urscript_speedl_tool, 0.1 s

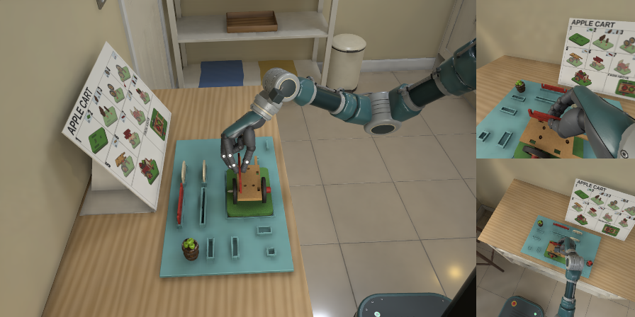R -14 644 681, 0 84 -55, -100 0 0, 1, tips 15 36 124, 23 52 126, 6 52 126, -10 43 56, -22 42 51. Base. Camera 750, -2 67 74, 100 2 0

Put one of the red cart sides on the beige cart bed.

speedl(in_tool([-0.004, 0.000, 0.013, -0.04, 0.01, 0.00]), a=5)
rq_move(255)
set_thumb([0.000, 0.000, 0.000])
set_index([0.000, 0.000, 0.000])
set_middle([0.000, 0.000, 0.000])
set_ring([0.000, 0.000, 0.000])
set_little([0.000, 0.000, 0.000])
set_base([0.000, 0.000, 0.00])
